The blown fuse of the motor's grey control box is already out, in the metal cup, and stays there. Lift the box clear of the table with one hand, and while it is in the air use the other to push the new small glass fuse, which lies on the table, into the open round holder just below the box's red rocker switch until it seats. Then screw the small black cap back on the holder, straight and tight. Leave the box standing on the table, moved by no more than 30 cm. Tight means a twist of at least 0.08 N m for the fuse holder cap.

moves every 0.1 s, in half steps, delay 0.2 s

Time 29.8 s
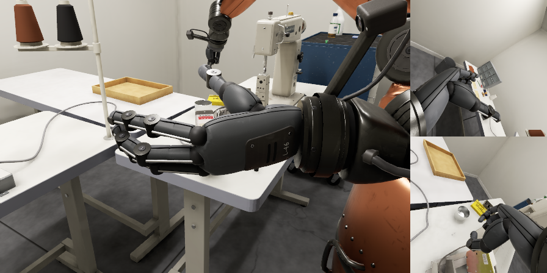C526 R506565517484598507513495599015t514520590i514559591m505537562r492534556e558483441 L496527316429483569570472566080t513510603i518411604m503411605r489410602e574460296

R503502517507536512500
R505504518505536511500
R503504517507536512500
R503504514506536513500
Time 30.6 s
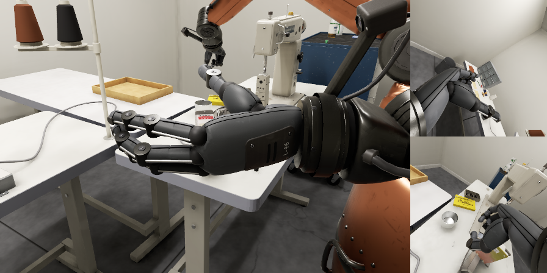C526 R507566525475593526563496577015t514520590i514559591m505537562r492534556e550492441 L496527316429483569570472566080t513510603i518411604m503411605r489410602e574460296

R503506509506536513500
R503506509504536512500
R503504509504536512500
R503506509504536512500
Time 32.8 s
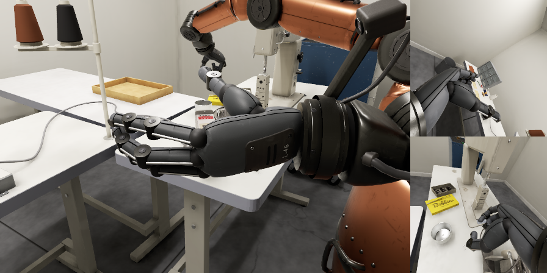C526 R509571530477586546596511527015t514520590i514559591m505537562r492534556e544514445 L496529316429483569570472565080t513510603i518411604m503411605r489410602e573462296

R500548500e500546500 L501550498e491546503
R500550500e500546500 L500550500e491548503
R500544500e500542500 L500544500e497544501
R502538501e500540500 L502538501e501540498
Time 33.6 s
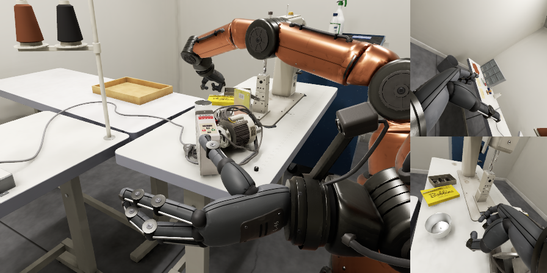C526 R509590530477586546596511527015t514520590i514559591m505537562r492534556e544532445 L496548316429483569570472566080t513510603i518411604m503411605r489410602e572480296

R500538500e500538500 L501538498e503540499
R500540500e500540500 L501542498e500542500
R500540500e500540500 L500540500e500542500
R500536500e500538500 L500538500e503538499
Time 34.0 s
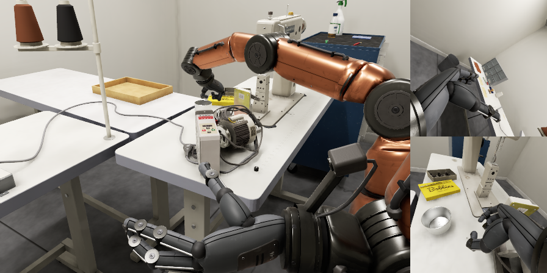C526 R509599531477586546596511527015t514520590i514559591m505537562r492534556e544541445 L496556316429483569570472566080t513510603i518411604m503411605r489410602e572489296

R501530498e501534498 L500530500e509534497
R501518498e501524498 L500518500e512524496
hold
hold
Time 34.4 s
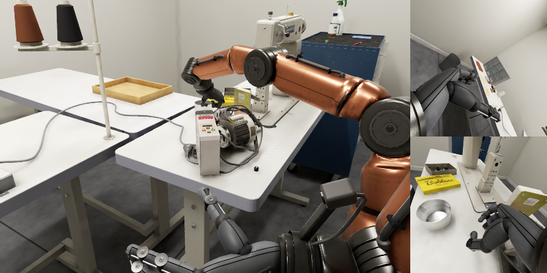C526 R509605530478586546596511527015t514520590i514559591m505537562r492534556e544548445 L496563316429483569570472566080t513510603i518411604m503411605r489410602e574496296

hold
hold
hold
R502506501t501501500
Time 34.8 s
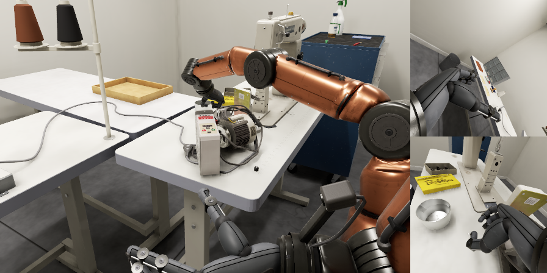C526 R509605530478586546596511527015t514520590i514559591m505537562r492534556e544548445 L496563316429483569570472566080t513510603i518411604m503411605r489410602e574496296

R499514502t501507498i501494498m500500499r500500498
R499524502t501504500i501496500m500500501r500500499
R501530503t501508497i501492497m500500499r500500499
R501534503t500500501i500499501m500500501r500500501
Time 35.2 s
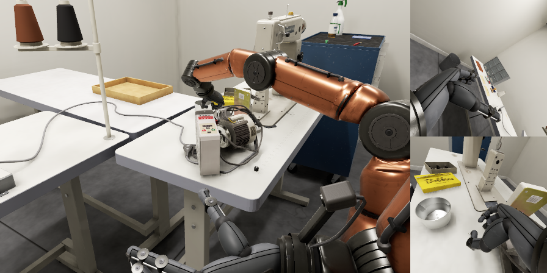C526 R509607531478586546596511527010t514523590i515556591m505537562r492534555e544549445 L496563316429483569570472566080t513510603i518411604m503411605r489410602e574496296

R499538502t500504498i501494498m500500499r500500499
R499536502502498501500t500497502i500502502m500500501r500500501
R499530502t501504498i501494498m500500499r500500499
R500524500t500497502i499503502m500500501r500500501
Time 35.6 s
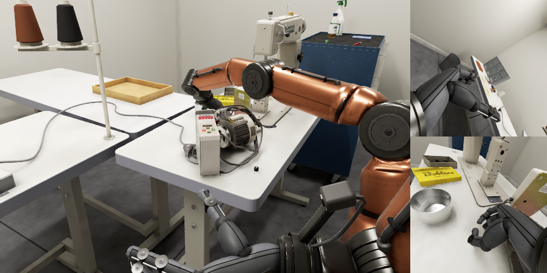C526 R509616531477586546595511528004t515528589i516551590m505537562r492534555e543556446 L496563316429483569570472566080t513510603i518411604m503411605r489410602e574496296

R500518500
R502512501
R502508501
Rt500499500
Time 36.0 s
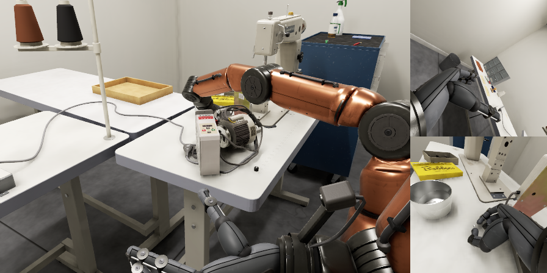C526 R509620531477586546595511528007t515525591i515553592m505537562r492534555e543559446 L496563316429483569570472566080t513510603i518411604m503411605r489410602e574496296

hold
hold
R501500498
R500504500
R500506500
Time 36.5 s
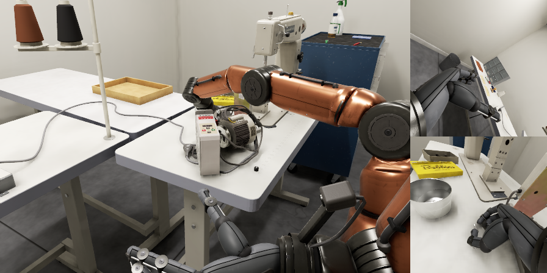C526 R509621531477586546595511528008t515525591i515554592m505537562r492534556e543559446 L496563316429483569570472566080t513510603i518411604m503411605r489410602e574496296

R500508500
R500508500
R501508498
R501508498
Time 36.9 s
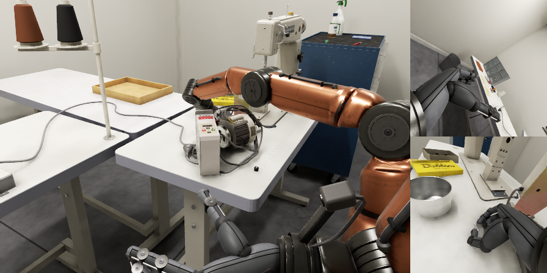C526 R509622532477586546595511528008t515525591i515554592m505537562r492534556e543561446 L496563316429483569570472566080t513510603i518411604m503411605r489410602e574496296

R500506500
R500500500
hold
Ri500501500
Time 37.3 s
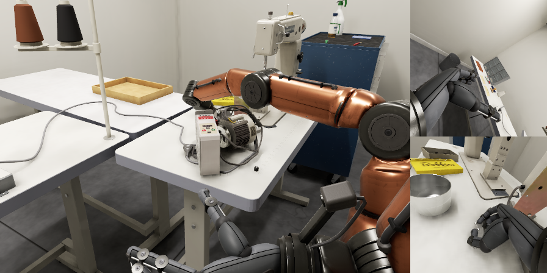C526 R509623531477586546595511528008t515525591i515554591m505537562r492534556e543562446 L496563316429483569570472566080t513510603i518411604m503411605r489410602e574496295

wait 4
R501498498
R502498497i499501501
hold
Ri499500500
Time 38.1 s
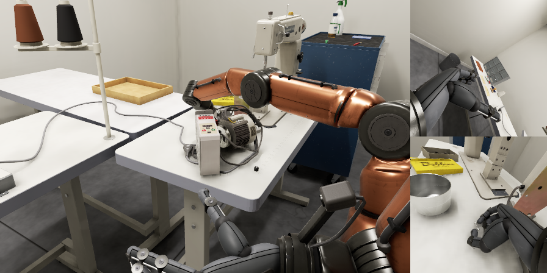C526 R509623531477586546595511528009t515524591i515554591m505537562r492534556e543561446 L496563316429483569570472566080t513510603i518411604m503411605r489410602e574496296

R500500500i500499500
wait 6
Rt500505500i501495500
hold
Ri501495500
R500500500i501495500
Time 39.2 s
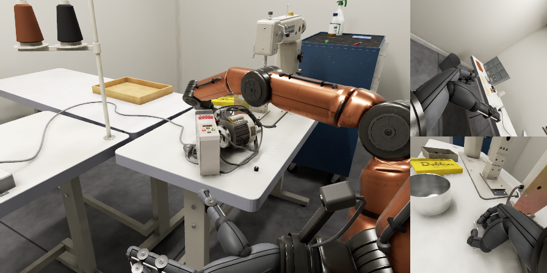C526 R509623531477586546595511528006t515526591i515552592m505537562r492534556e543560446 L496563316429483569570472566080t513510603i518411604m503411605r489410602e574496296

Ri500495500
R501500498t500502500i500495500
Rt500503500i500495499
R500500500t500504500
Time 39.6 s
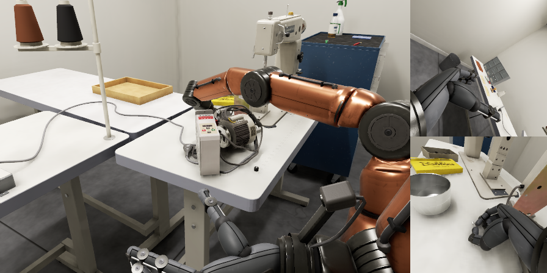C526 R509623531477586546595511528000t515529591i516546592m505537562r492534556e543560446 L496563316429483569570472566080t513510603i518411604m503411605r489410602e574496296

R500502500t500500499i500499500
R500504500t500502498i501497498m500500499r500500499
Rt500504497i501496497m500500497r500500497
Ri501496498
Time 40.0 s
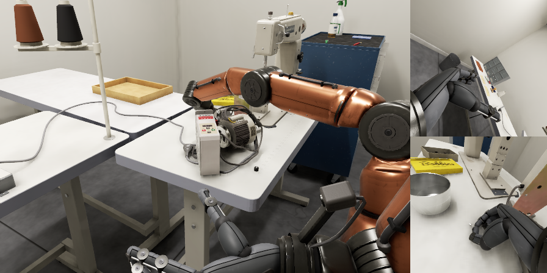C526 R509623531477586546595511528000t515531591i516544592m505537562r492534556e543560446 L496563316429483569570472566080t513510603i518411604m503411605r489410602e574496296

Rt500504498m500500497
R500504500m500500497r500500498
Rr500500498
Rm500500497r500500498
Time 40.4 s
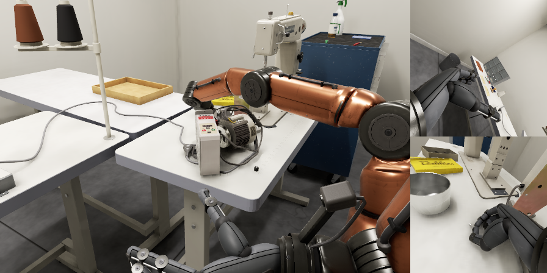C526 R509624531477586546595511528000t515530590i516543591m505537559r492534553e543561446 L496563316429483569570472566080t513510603i518411604m503411605r489410602e574496296

Rr500500498
hold
Rm500501498r500501498
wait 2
R500502500
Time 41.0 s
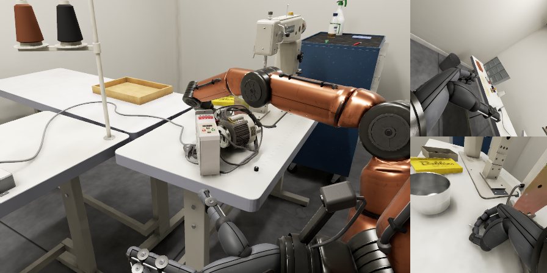C526 R509624531477586546595511528000t515530590i517543591m505538555r492535549e543561446 L496563316429483569570472566080t513510603i518411604m503411605r489410602e574496296

R500498500
R500494500
R500486500
R500478500
R500470500
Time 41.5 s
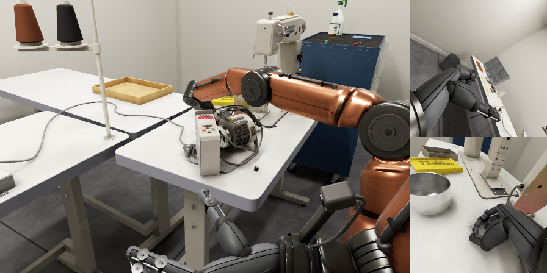C526 R509623531477586546595511528000t515530590i517543592m505538554r492535549e543559446 L496563316429483569570472566080t513510603i518411604m503411605r489410602e574496296

R500462500
R500454500
R500452500
R500454500
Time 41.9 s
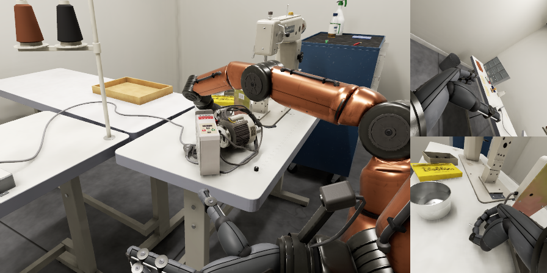C526 R509616531477586546595511528000t515530590i516543592m505538554r492535549e543554445 L496563316429483569570472566080t513510603i518411604m503411605r489410602e574496296

R500464500
R500476500
R500488500
hold
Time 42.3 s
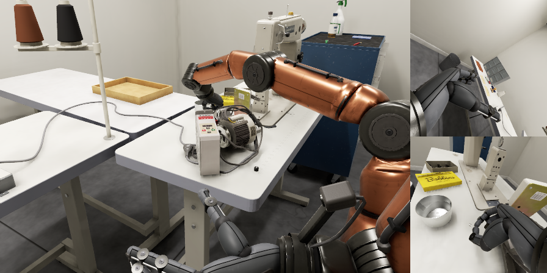C526 R509607531477586546595511528000t515530590i516543592m505538554r492535549e543549445 L496563316429483569570472566080t513510603i518411604m503411605r489410602e574496296

hold
hold
R501488498498498499500t501504498r500501499 L501498510496498502500t500496501i500505501m500505500r500505500
R502476497497496498500 L500498522489498505500
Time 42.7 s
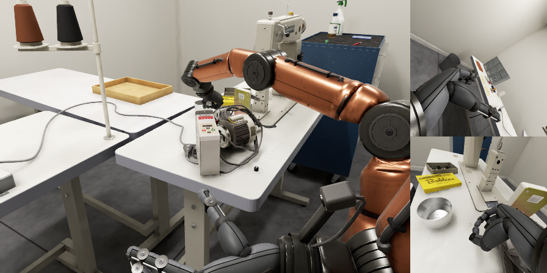C526 R508607531477586546595511528000t515530590i516543592m505538554r492535549e544549445 L496563316429483569570472566080t513510603i518411604m503411605r489410602e574496296

R504456493493492496500 L501500539483496508500t500496501i500506501m500505500r500505500
R505440492489488495500 L499500552476494511500t500497501i500501500m500501500r500504500
R507422490486484496500 L499498567472494513500t500488502i500506501m500503500
R509416487484480495500 L499498574470492514500t500497500i500501500
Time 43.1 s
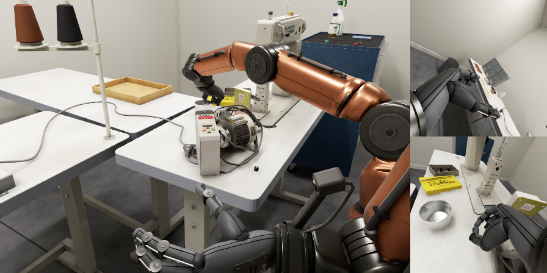C526 R509598529477588540594510533000t515530590i517543592m505538554r492536548e545542444 L496563324428488568569484570077t513506604i518417605m503416605r490416602e572497303

R510418481484480495500 L501498579468490512500t500488501i500507501m500504500e504510582
R514428475483478493500 L502498585466490511500t501477499i500513501m500508500e512510584
R519444467481478492500 L501498594466488509500t500504499i500498499m500501500e518510581
R522458462481478492500 L503500598466488504500i500494499m500498500e524510576
